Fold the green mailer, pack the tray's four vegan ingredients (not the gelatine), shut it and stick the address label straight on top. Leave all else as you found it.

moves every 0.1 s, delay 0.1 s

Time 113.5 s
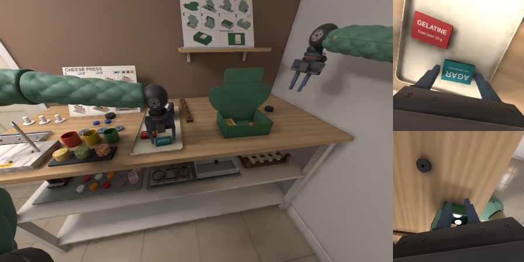C534 R622550416488599499557506418029e663511294 L462595369497599514596500527084e343522330

hold
L500499499
L500499499500500500497
L500499499500500500496
hold
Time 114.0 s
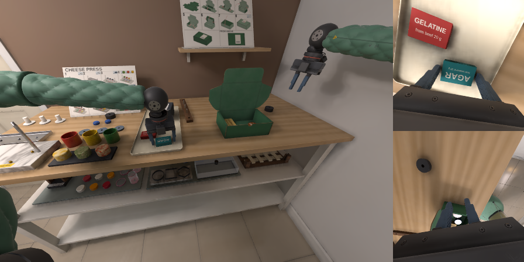C534 R622550416488599499557506418029e663511294 L462596369497599514596500527080e343522330

L500499499500500500497
hold
L500498499500500500497
hold
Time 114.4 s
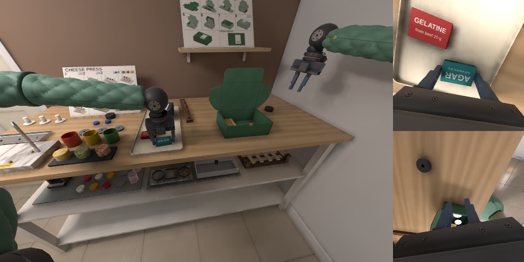C534 R622550416488599499557506418029e663511294 L462596369497599514596500527074e343522330

L500499499500500500497
L500499499
L500499499500500500497
hold
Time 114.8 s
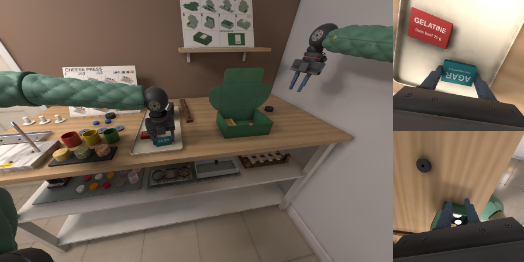C534 R622550416488599499557506418029e663511294 L462596369497599513596500527069e343522330

L500498499500500500497
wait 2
L500497499
L500486499
L500474499
